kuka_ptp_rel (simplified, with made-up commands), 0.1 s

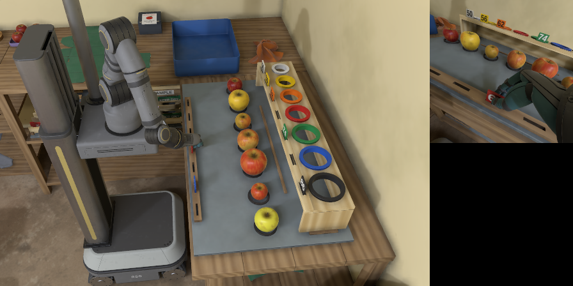R joints 61 15 2 142 67 51 -106, 299 -114 51, 1 50 -87, 100 0 1, 6, tips 13 29 105, 17 48 106, 3 49 105. Torso joints 513. Base. Camera 279 -1105 1028, 7 71 -70, 99 -10 0

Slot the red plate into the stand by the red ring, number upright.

PTP_REL {A1 0.07, A2 0.01, A3 0.07, A4 -0.01, A5 -0.02, A6 -0.01, A7 0.01}
GRIP(0.0)
SET_thumb({thumb_x 0.0, thumb_y 2.4, thumb_z 0.1})
SET_index({index_x 0.0, index_y -1.9, index_z -0.8})
SET_middle({middle_x -0.1, middle_y -1.7, middle_z 0.1})
